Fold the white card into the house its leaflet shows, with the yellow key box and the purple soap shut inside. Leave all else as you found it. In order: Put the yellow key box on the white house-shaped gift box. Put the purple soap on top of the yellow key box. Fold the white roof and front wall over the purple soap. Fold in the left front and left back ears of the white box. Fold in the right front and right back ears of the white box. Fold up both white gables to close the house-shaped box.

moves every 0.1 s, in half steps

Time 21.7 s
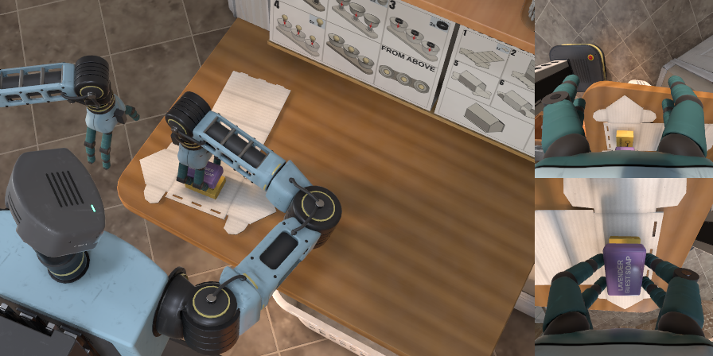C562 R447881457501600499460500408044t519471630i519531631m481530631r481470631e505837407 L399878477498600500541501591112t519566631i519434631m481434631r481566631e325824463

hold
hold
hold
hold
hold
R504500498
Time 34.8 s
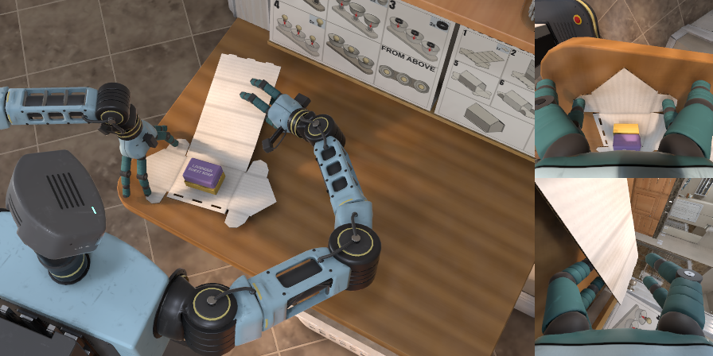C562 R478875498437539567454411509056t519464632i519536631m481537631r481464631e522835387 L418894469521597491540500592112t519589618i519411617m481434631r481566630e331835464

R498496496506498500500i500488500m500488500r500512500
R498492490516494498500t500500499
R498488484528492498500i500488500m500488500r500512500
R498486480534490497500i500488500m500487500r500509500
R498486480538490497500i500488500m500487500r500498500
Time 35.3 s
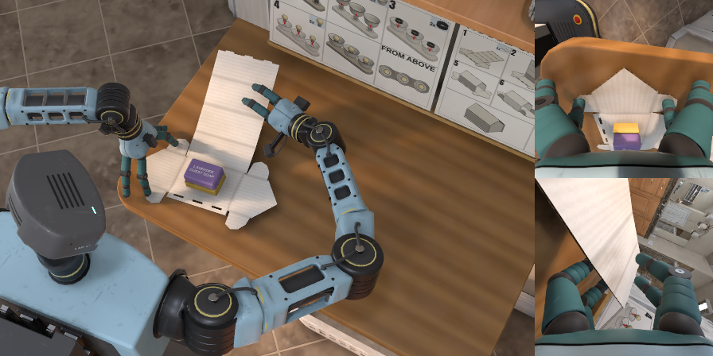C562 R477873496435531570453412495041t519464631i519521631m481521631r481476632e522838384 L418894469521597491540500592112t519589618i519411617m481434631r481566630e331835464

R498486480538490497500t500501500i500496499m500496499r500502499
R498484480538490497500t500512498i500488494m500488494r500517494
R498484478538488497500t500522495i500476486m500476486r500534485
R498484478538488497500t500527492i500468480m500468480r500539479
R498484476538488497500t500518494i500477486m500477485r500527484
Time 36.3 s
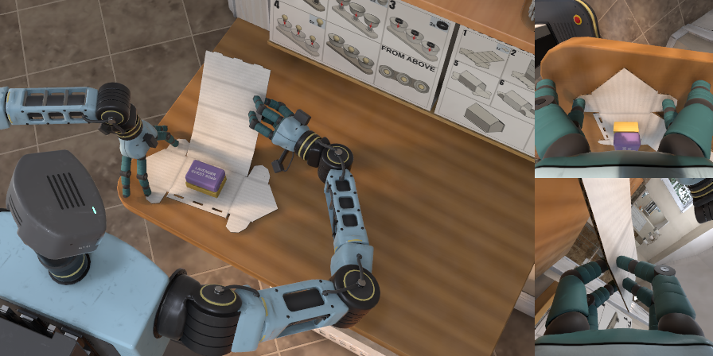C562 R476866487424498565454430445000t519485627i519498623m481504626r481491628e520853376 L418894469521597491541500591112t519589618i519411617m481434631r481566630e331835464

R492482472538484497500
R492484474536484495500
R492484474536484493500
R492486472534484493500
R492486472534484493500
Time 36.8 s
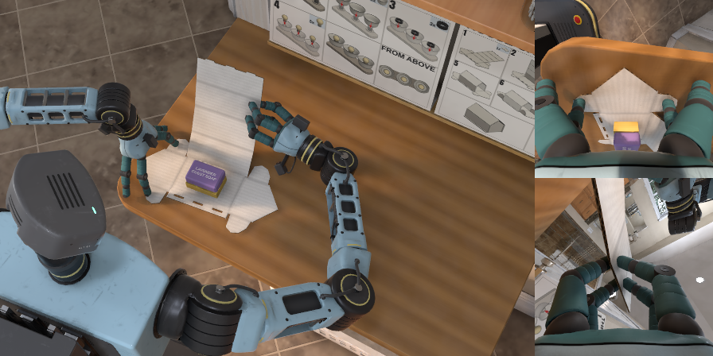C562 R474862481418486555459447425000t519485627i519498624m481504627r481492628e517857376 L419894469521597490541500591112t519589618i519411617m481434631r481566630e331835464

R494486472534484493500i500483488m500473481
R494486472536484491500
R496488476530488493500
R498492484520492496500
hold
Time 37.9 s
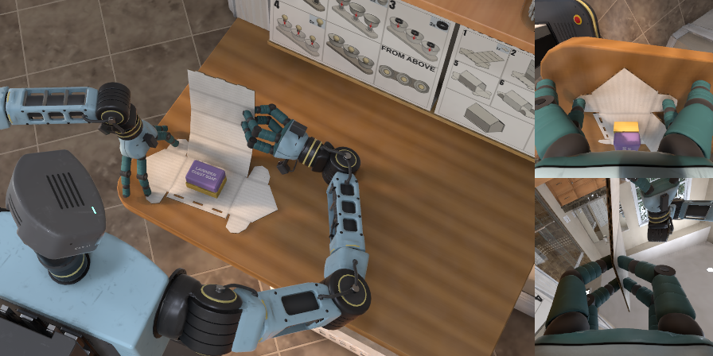C562 R472860475412480543463471412000t518485627i519498624m481504627r481492628e516859376 L419894469521597490541500591112t519589618i519411617m481434631r481567630e331835464

R485492458546500481500
R485494456548500479500
R485498456548500479500
R485500458548500479500e506502478
R485504458548500479500t500513495i500482486m500472478
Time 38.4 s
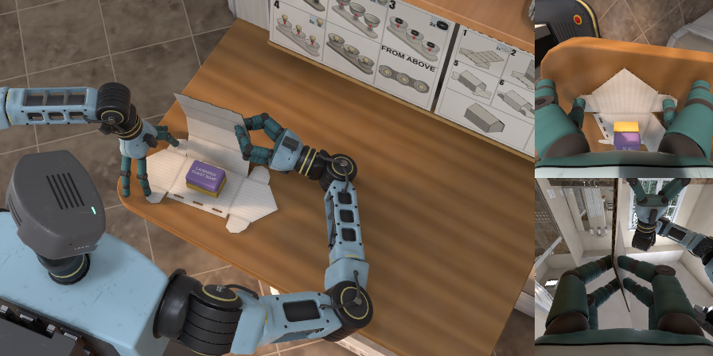C562 R468858467409479537461505408000t518485627i519498624m481504627r481492628e517861371 L419894469521597490541500591112t519589618i519411617m481434631r481567630e331835464

R485506458548498481500
R485508458548498481500
R485510458548500479500
R485512460550500479500r500531478
R485514460550500479500
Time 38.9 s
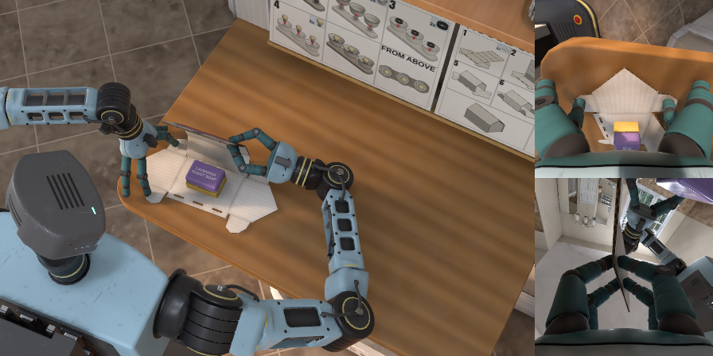C562 R465860459407481531464539415000t518485628i519499624m481504627r481492628e517862366 L419894469521597490541500591112t519589618i519411617m481434631r481567630e331835464

R485516462550498479500
R485520464548500479500
R487520466546500481500
R492516474534500487500
R496508486520498492500
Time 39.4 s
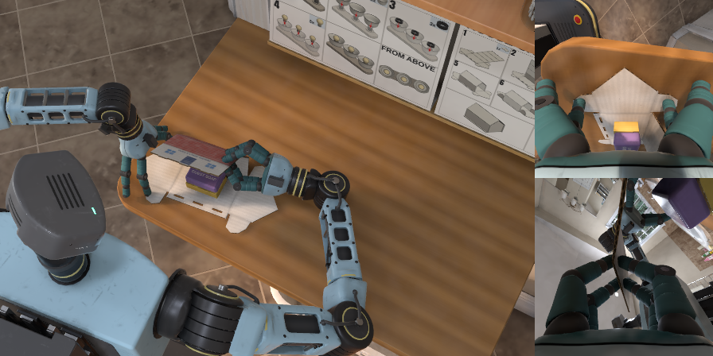C562 R462863452404485525471567432000t518485628i519499624m481504627r481492628e516863362 L419894469521597490541500591112t519589618i519411617m481434631r481567630e331835464

hold
hold
Rt500512495i500481486m500472477
hold
R500504496508500496500t500506498i500490494m500484490r500517491
R498512490522500492500t500501500i500501500m500500501r500501500
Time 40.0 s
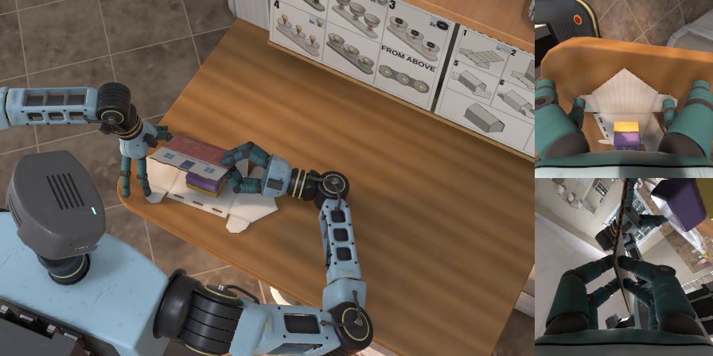C562 R462864452404486524473570434000t518485628i519499624m481505627r481491628e516863362 L419894469521597490541500591112t519589618i519411617m481434631r481567630e331835464

R498514490524500490500t500498500i500502500m500502500r500498500
R498506496510500496500t500496500i500504500m500504500r500496500
R500498504494500502500t500489501i500517503m500516501r500489501
R502492510482500506500t500489502i500524505m500518502r500486501
R502490512478500508500t500494502i500520505m500515503r500485502
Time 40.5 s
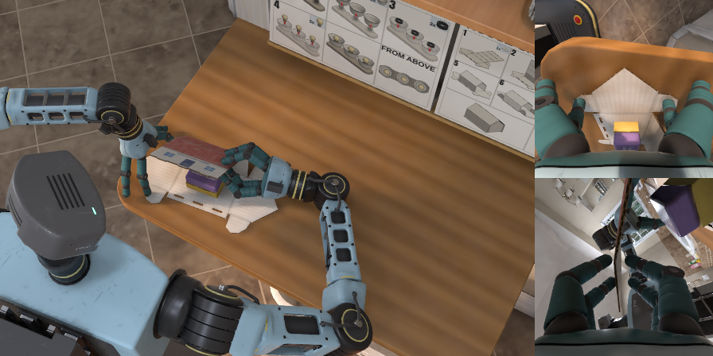C562 R462865451404486524474574438022t518476629i519513628m481517629r481480630e516864362 L419894469521597490541500591112t519589618i519411617m481434631r481567630e331835464

R504488512476500510500i500512503m500509502r500487501
R502488512476500510500t500500501i500506502m500505501r500491501
R504488512476500508500
R502486512478496512500r500501500
R502480508484492522500r500505500
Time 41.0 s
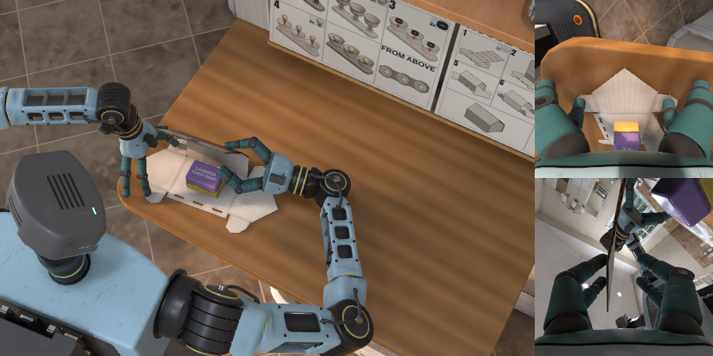C562 R463863454405484525470561427037t518473631i519526631m481526631r481467631e516863364 L419894469521597490541500591112t519589618i519411617m481434631r481567630e331835464

R500474502490486528500i500501500m500501500r500506500
R496470494499482532500
R494466488505480530500
R490466482509480530500r500502500
R488464476513480530500r500502500
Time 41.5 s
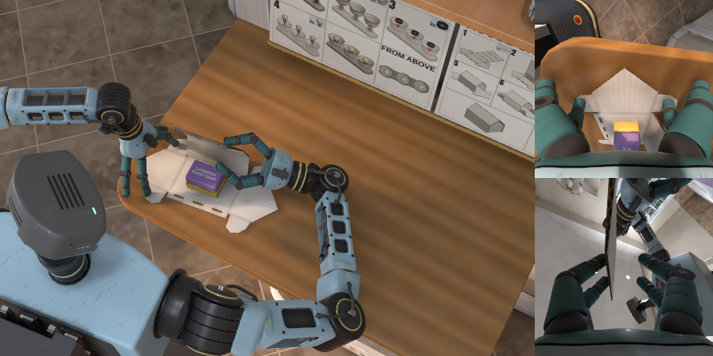C562 R463856453407466515468554422037t518473631i519527631m481527631r481472631e513866368 L419894469521597490541500591112t519589618i519411617m481434631r481567630e331835464

R488464474515480530500r500502500
R490470478512484524500
R492480486508488516500
hold
R498496498
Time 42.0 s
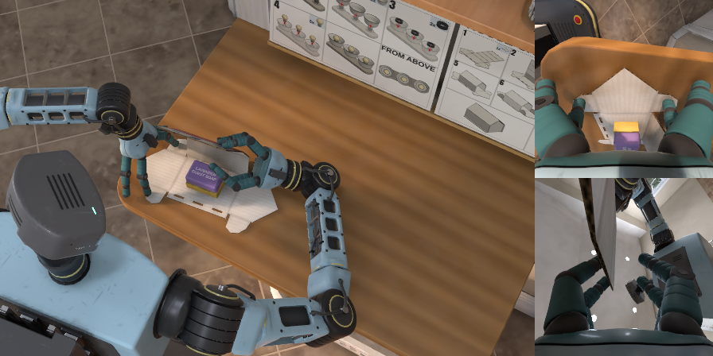C562 R461851449412452503467554423037t518473631i519527631m481527631r481473631e509869371 L419894469521597490541500591112t519589618i519411617m481434631r481567630e331835464

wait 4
R498500500
hold
hold
R498498502498500500500t500512500i500488500m500489500r500512500
R500496502496500502500
R500494504494500502500t500512500i500488500m500489500r500499500
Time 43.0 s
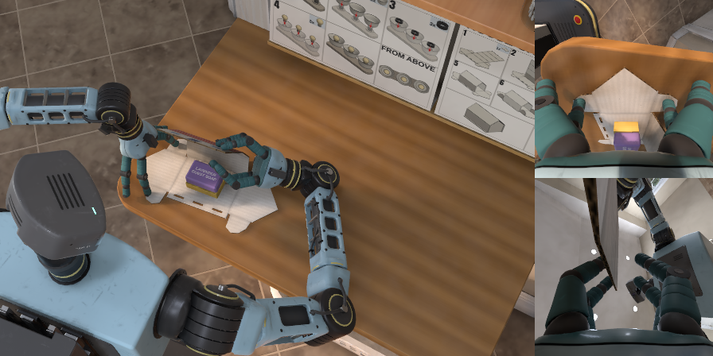C562 R461851449413451503468554422022t518481631i519519631m481520631r481481631e509869371 L419894469521597490541500591112t519589618i519411617m481434631r481567630e331835464

R500492504494500502500t500503498i500494497m500495498r500506497
R502492504494500502500t500511494i500482491m500482492r500520491
R502492504494500502500t500518489i500471482m500471483r500535481
R502492504494502504500t500519489i500472481m500471481r500532480
R502492504492500504500t500514492i500479486m500478485r500523485
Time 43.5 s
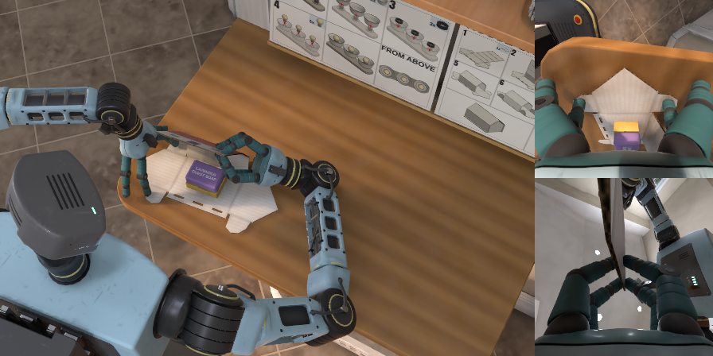C562 R461849450413450505467550420000t518492627i519505626m481507626r481494626e509869371 L419894469521597490541500591112t519589618i519411617m481434631r481567630e331835464

R502494504i500480487
R502494504494500502500m500479486
hold
R502496500
hold
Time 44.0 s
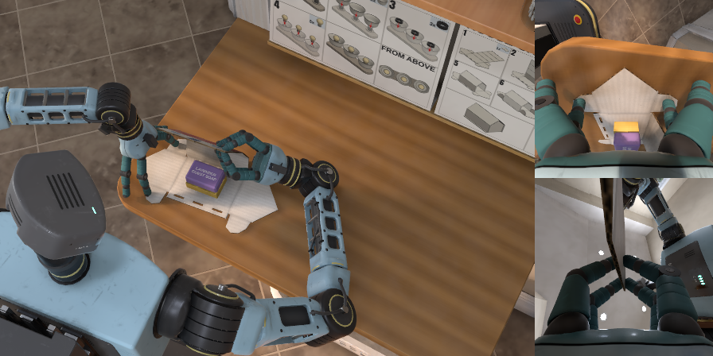C562 R461848451414449507466546418000t518492627i519505626m481507626r481493626e509869371 L419894469521597490541500591112t519589618i519411617m481434631r481567630e331835464

hold
hold
R500500498504500498500
R500500498512500496500
R498502494524500490500
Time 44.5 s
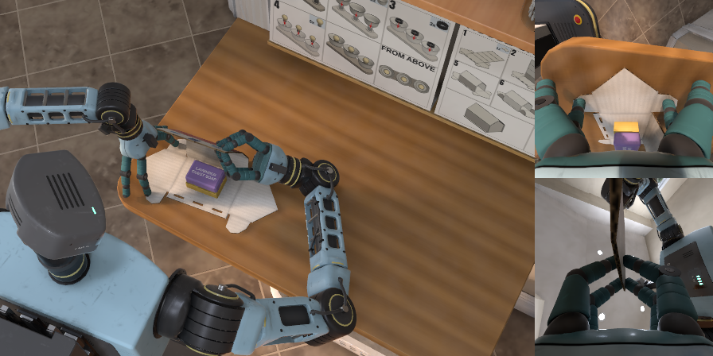C562 R461848451414450505466549420000t518492627i519505626m481506626r481493626e509869371 L419894469521597490541500591112t519589618i519411617m481434631r481567630e331835464

R498504490534500485500
R496506488540500483500
R496506488544500483500
R496508488544500481500e502486524
R496506488546500481500
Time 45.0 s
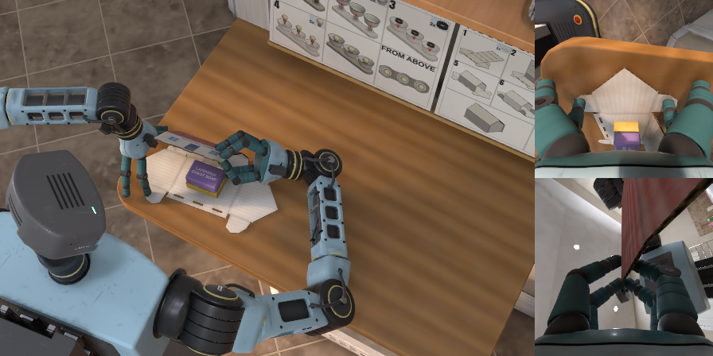C562 R460850449409460493473572436000t518492626i519505626m481506626r481493626e509868376 L419894469521597490541500591112t519589618i519411617m481434631r481567630e331835464

R496508488546500481500
R496508488546500481500
R496508488546500481500
R496508490546500481500
R498508490546500483500
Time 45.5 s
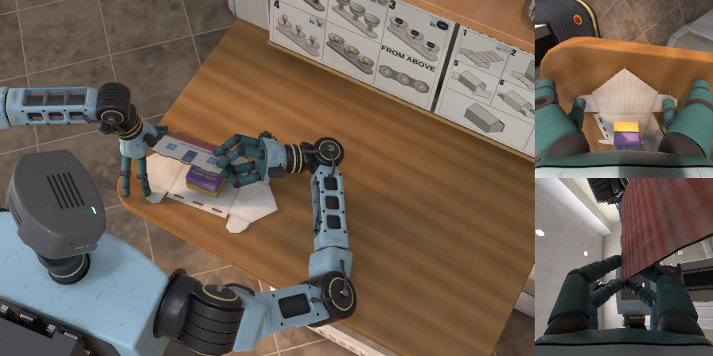C562 R460852446404476483484591461000t518492626i519505626m481506626r481493626e510865379 L419894469521597490541500591112t519589618i519411617m481434631r481567630e331835464

R498508490546500483500t500512494i500479486r500523485
R498508490546500481500
R498510490546500481500
R498510492546500481500
R498512490546500481500
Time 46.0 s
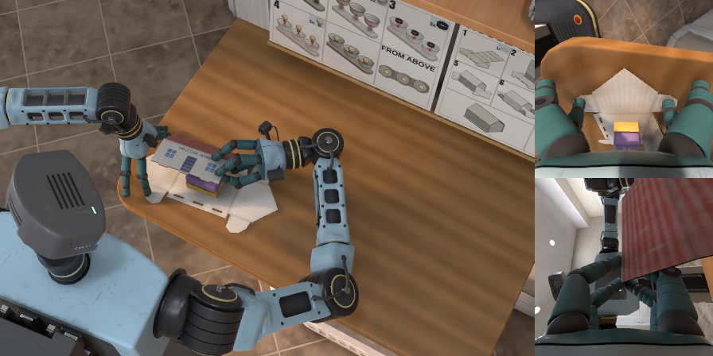C562 R459854445403494479496599490000t518492627i519505626m481506626r481493626e511864380 L419894469521597490541500591112t519589618i519411617m481434631r481567630e331835464

R496516488546500481500
R494520482548500481500
R492526478548500481500
R492530476550500481500
R492532478550500481500
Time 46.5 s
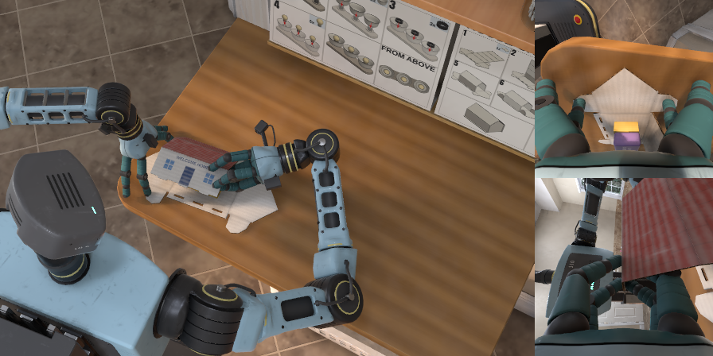C562 R457860441403514480509597522000t518492627i519505626m481506626r481493626e512863377 L419894469521597490541500591112t519589618i519411617m481434631r481567630e331835464

R494532480550500481500
R494534482550500481500
R496534484548500479500
R496536488548500479500
R498534490548500479500
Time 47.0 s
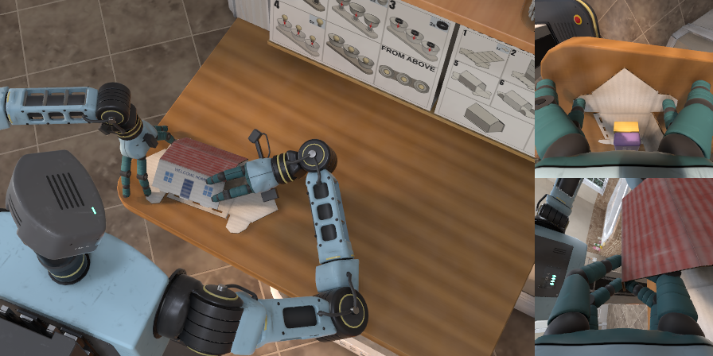C562 R456867438406533488522583552000t518492627i519505626m481506626r481493626e514863371 L419894469521597490541500591112t519589618i519411617m481434631r481567630e331835464

R498536492550498481500
R498536494550498481500
R500536496550500481500
R500534498550500479500
R500534500548500479500
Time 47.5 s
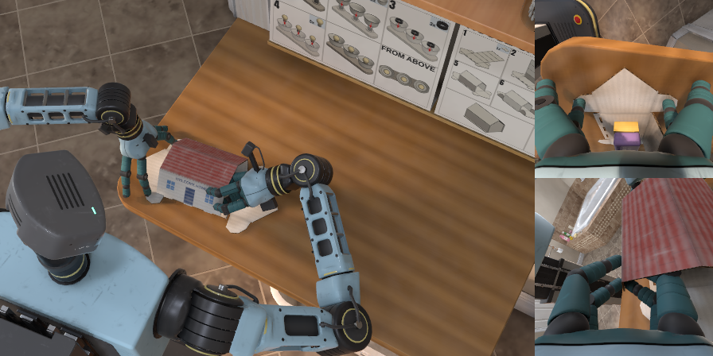C562 R456874438412547501532558575000t518492627i519505626m481506626r481493626e516864364 L419894469521597490541500591112t519589618i519411617m481434631r481567630e331835464

R502534502548500479500e509494462
R502532504548500479500
R504532504550500479500
R504530506550500479500
R504528508546500481500
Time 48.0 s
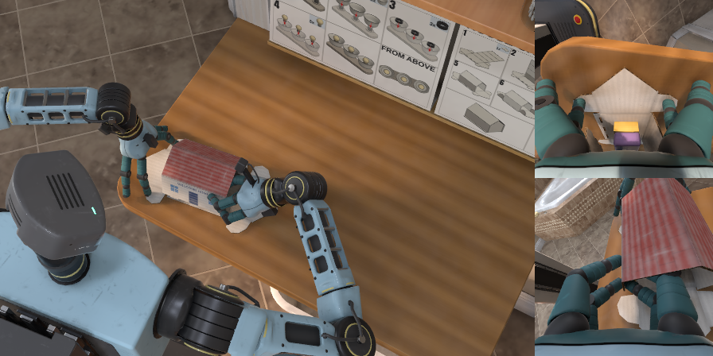C562 R457881439419556518538525589000t518492627i519505626m481506626r481493626e517863356 L419894469521597490541500591112t519589618i519411617m481434631r481567630e331835464

R504520506534500485500
hold
hold
hold
hold
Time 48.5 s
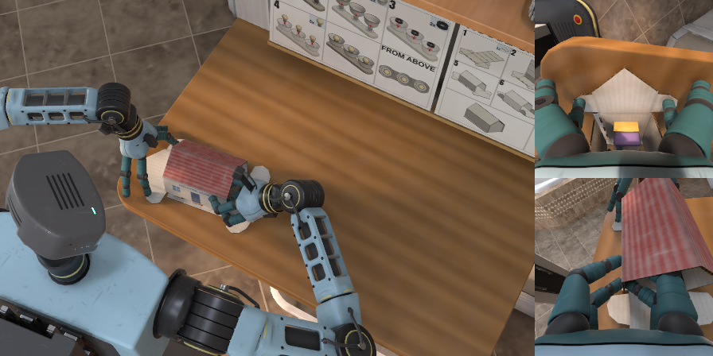C562 R457883440422557525539513591000t518492627i519505626m481506626r481493626e517863353 L419894469521597490541500591112t519589618i519411617m481434631r481567630e331835464

R500504498508498498500
R500508496516498494500
R498510496522500492500
R498510496524500490500
R500506496
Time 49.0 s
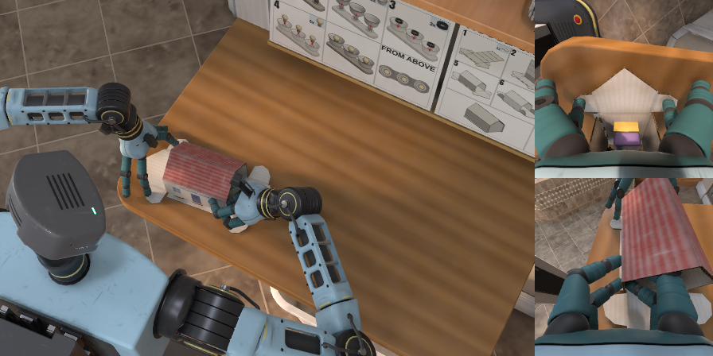C562 R457885440424558531539501592000t518492627i519505626m481506626r481493626e517863350 L419894469521597490541500591112t519589618i519411617m481434631r481567630e331835464

hold
hold
hold
R500498500506500498500
R500496500510500496500
R500496500510500496500
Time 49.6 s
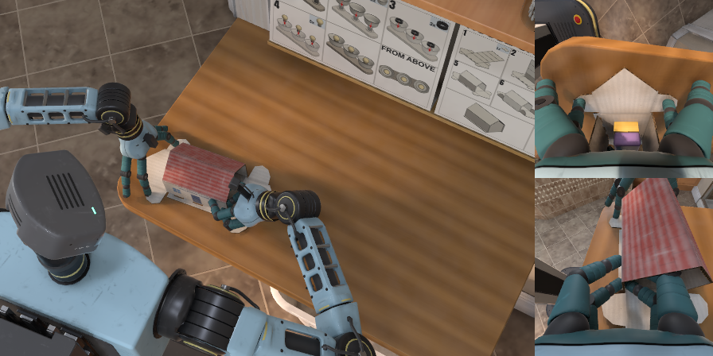C562 R457885440425558533539497592000t518492627i519505626m481506626r481493626e517862348 L419894469521597490541500591112t519589618i519411617m481434631r481567630e331835464

hold
R500500500500500500500
R500500498494500502500
R500502498490500504500
R500502498490500504500
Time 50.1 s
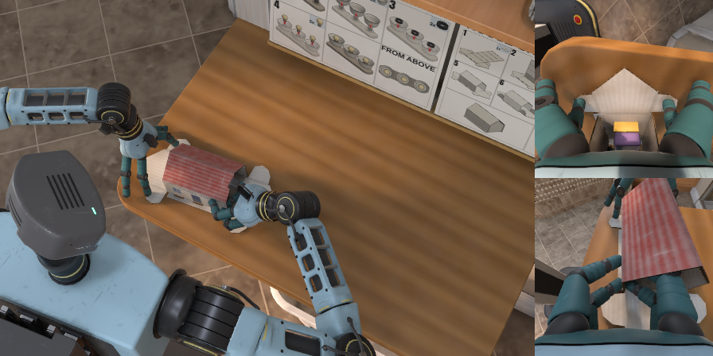C562 R457885440425558533539497592000t518492627i519505626m481506626r481493626e517862348 L419894469521597490541500591112t519589618i519411617m481434631r481567630e331835464

hold
hold
hold
R502500502494500502500
R502502502490500504500
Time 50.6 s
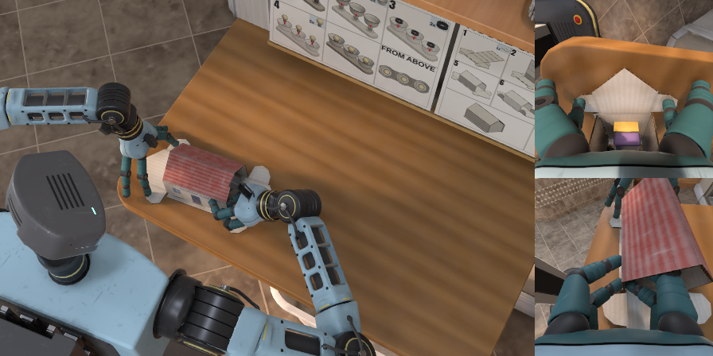C562 R457885440424558531539501592000t518492627i519505626m481506626r481493626e517862349 L419894469521597490541500591112t519589618i519411617m481434631r481567630e331835464

R502504504490500504500
R502506502
R500506500
R500506500
R500506500
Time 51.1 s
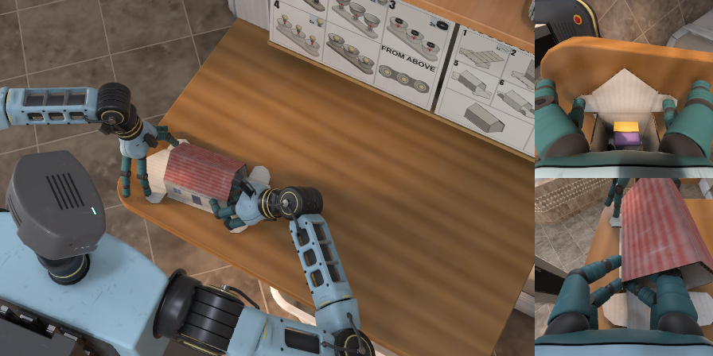C562 R457886440423557529539506592000t518492627i519505626m481506626r481493626e516863350 L419894469521597490541500591112t519589618i519411617m481434631r481567630e331835464

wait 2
Rt500509495i500484490m500484490r500518489
Rt500503499i500494497m500494497r500507497
Rt500499500i500501500m500501500r500499500
Rt500497500i500503500m500503500r500497500
Rt500495500i500505500m500505500r500495500
Rt500487502i500515503m500514502r500486502
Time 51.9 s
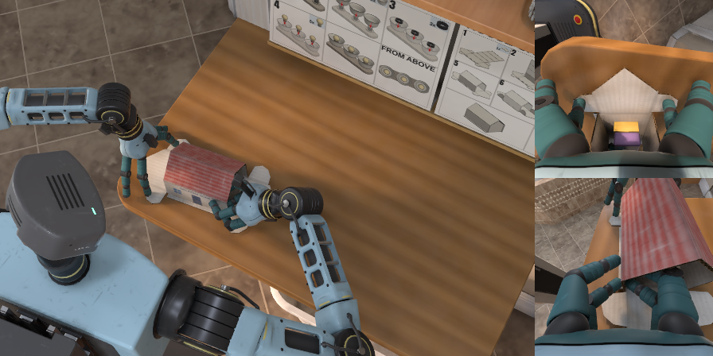C562 R457887440423557529539506592004t518488627i519508626m481510626r481490627e516863350 L419894469521597490541500591112t519589618i519411617m481434631r481567630e331835464

Rt500487503i500516504m500514504r500485504
Rt500490503i500513504m500512504
Ri500508503
Rt500498501m500504501r500497501
Ri500503501r500498501
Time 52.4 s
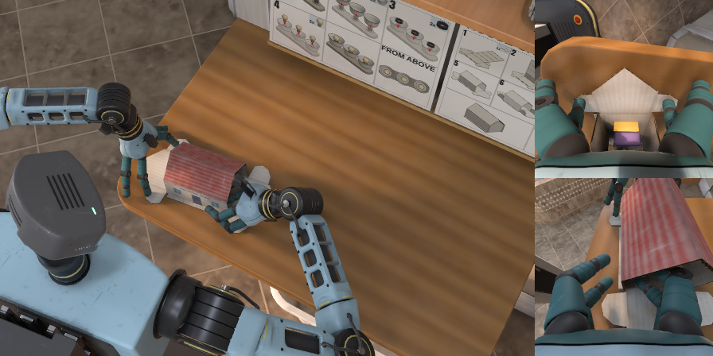C562 R457887440423557529539506592033t518475631i519524631m481524631r481476631e516863350 L419894469521597490541500591112t519589618i519411617m481434631r481567630e331835464

Ri500503500
Ri500503500
hold
Ri500503501
hold
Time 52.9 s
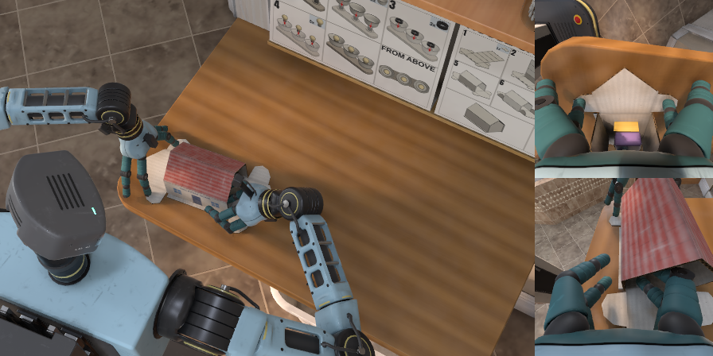C562 R457887440423557529539506592035t518475631i519526631m481525631r481474631e516863350 L419894469521597490541500591112t519589618i519411617m481434631r481567630e331835464

hold
R522498490t500499500
R546496481
R566494477i500499500 L498508500
R568492477498500498500
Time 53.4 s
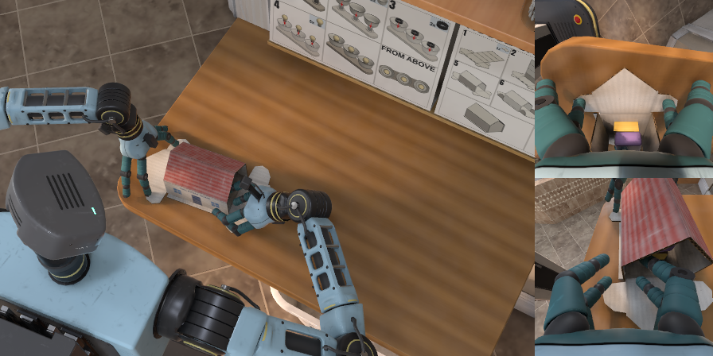C562 R463886438423557529539506592038t518474631i519528632m481525631r481474631e518861347 L419894469521597490541500591112t519589618i519411617m481434631r481567630e331835464

R548494485 L498506500
R526496492
hold
hold
hold
hold
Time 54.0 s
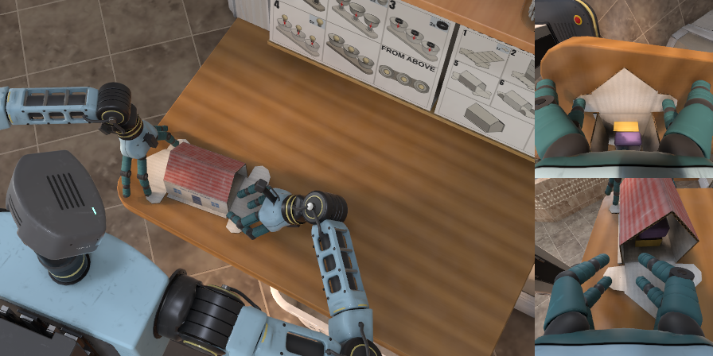C562 R469886436424558528539506592037t518474631i519527632m481525631r481474631e520857344 L419894469521597490541500591112t519589618i519411617m481434631r481566630e332835464

R520494522500500490500t500488501i500512500m500513501r500488500 L498500498m500503501r500497501
R539490545498500480500t500476501i500523500m500525501r500476500 L496492498m500499500r500499500
R555484583497502468500t500467500i500534500m500534500r500466500 L496482496r500501500
R558482611495504458500t500471499i500529500m500529500r500471500 L496472492m500499500r500501500
R556478633495506450500i500520499m500520499r500480499 L494466480498500506500t500495504i500505504
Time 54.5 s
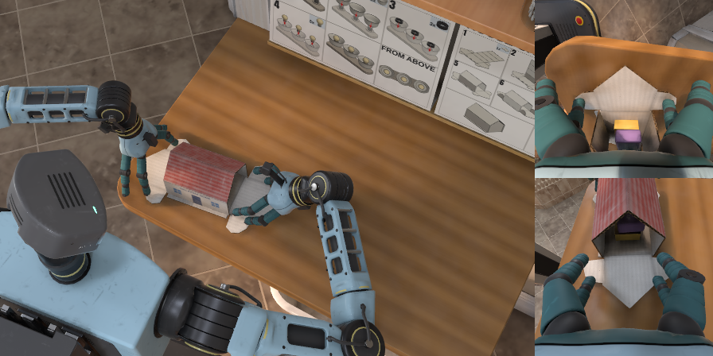C562 R476884446432568527540503592099t518441632i519556633m481556632r481444632e520858355 L418892468520598490541501591112t519589618i519411617m481433631r481567630e331834465

R555476643495506446500 L489466466498500508500t500487509i500513509r500500501
R549474645495506444500i500504499m500504499 L485472448496500514500t500483511i500517511m500501500r500499501e506482506
R536476639495506442500 L481478432496500518500t500485508i500516509e512480508
R508482626495506440500 L477486418496500520500t500489505i500512506
R476488612495508438500 L474488410494500522500i500508504
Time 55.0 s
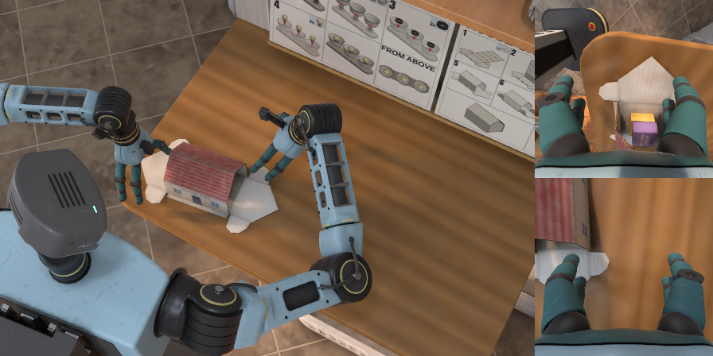C562 R486881474461589525541493591112t518434631i519566631m481566631r481434631e515853386 L415887459511599489540506591112t519570629i519429628m481434631r481567631e333830465

R440492595495508438500 L474490406494500524500t500496501
R409496584495506440500 L474490406494500524500t500498501
R387500574497506450500 L474490406494500524500
R373504568499504460500 L474492406494500524500
R361506564e375474582 L476494412494500522500i500501500
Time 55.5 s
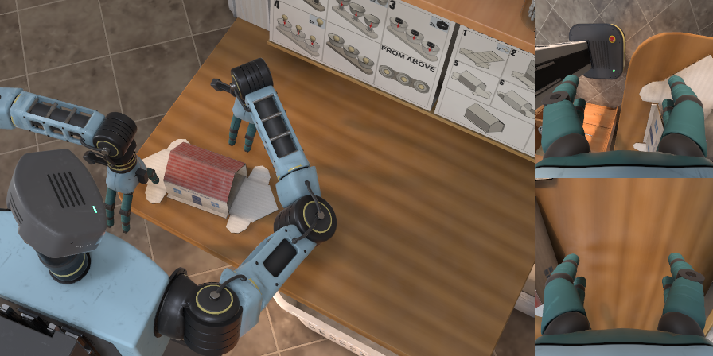C562 R471881491496598521540483590112t518434631i519566631m481566631r481434631e499844409 L410885441496599486538515591112t519566631i519433631m481434631r481567631e338830467

R355508561 L481500422496500520500
R355510557 L485508440496500514500
R363514550 L489514458496500510500
R389522540 L494514476
R416528527 L498508486
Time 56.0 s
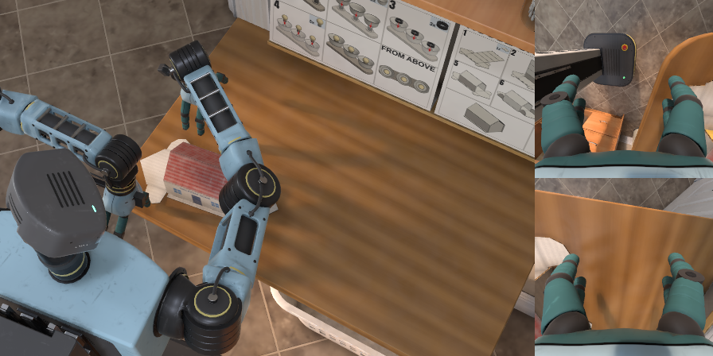C562 R445884503502598520540481590112t518434631i519566631m481566631r481434631e473838421 L407886430486598484536520591112t519566631i519434631m481434631r481567631e344831468

R450524515 L500502492500500502500
hold
R492506500502500500500
R498502498
hold
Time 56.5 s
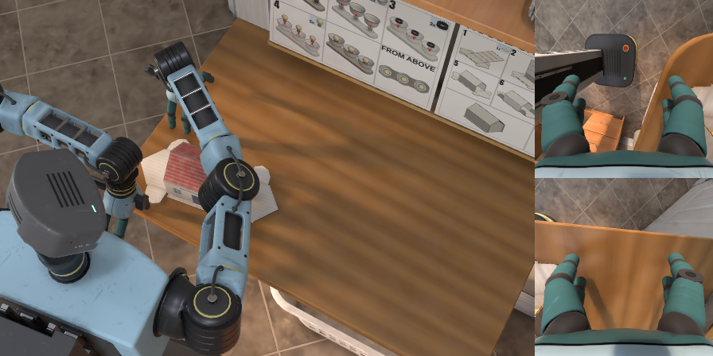C562 R439887505502598521539480590112t518434631i519566631m481566631r481434631e466836422 L407887429485598484536521591112t519566631i519434631m481434631r481567631e345831468

hold
L500500498
hold
R502498494
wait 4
R500508494 L504508500
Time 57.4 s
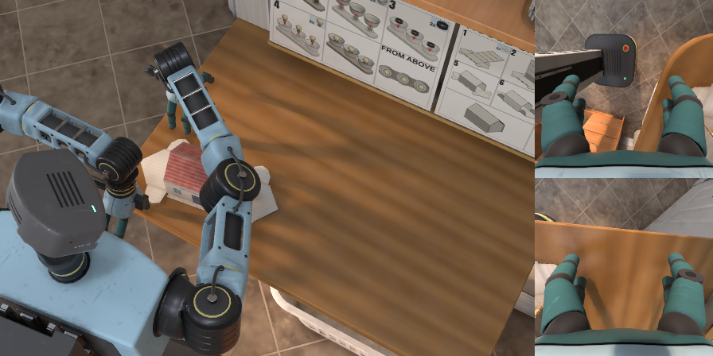C562 R439887505502598521540480590112t518434631i519566631m481566631r481434631e467837422 L406887429485598484536521591112t519566631i519434631m481434631r481567631e345831468

R500514492 L508516504
R500518488502498500500 L508520508
R498514486 L508516510
R498510484 L508510512
R496504482500500500500 L508504512
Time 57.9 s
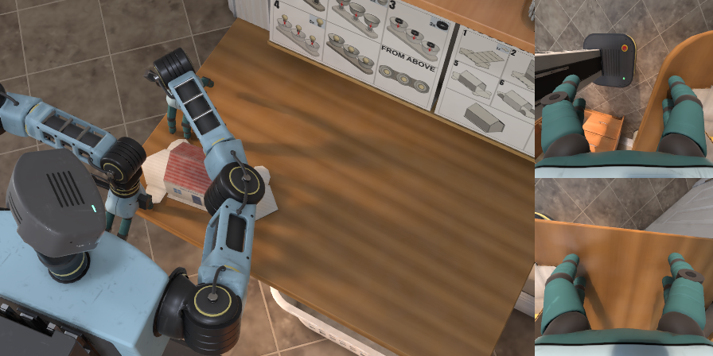C562 R438890504502597522539479590112t518434631i519566631m481566631r481435631e469839421 L408890431485598484536521591112t519566631i519434631m481434631r481566631e345832468

R496502484 L506502510
Rr500498499 L504502508498500500500
R500500494r500495498 L502498504
R500494496r500493498 L502494502r500504498
R500486494r500491497 L502486502r500506497
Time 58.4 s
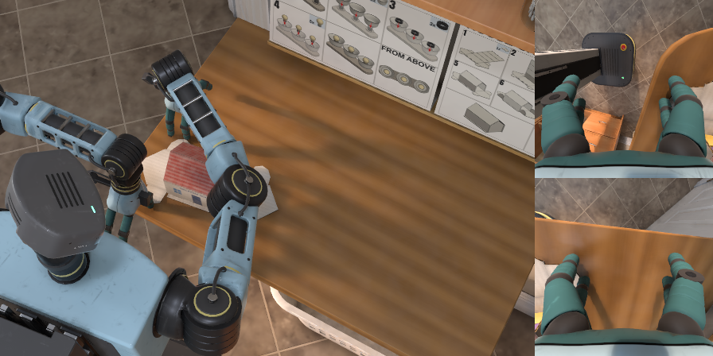C562 R438889502502598522539479590112t518434631i519566631m481566631r481439633e470840421 L408889432486598483536521591112t519566631i519434631m481434631r481562633e345832468

R500478492r500490497 L502480502r500507497
R498474490r500490496 L504474504r500508497
R496472488r500489495 L504474506r500510496
R496474486r500489495 L506474508r500511496
R496476484r500488494 L506476512r500512495
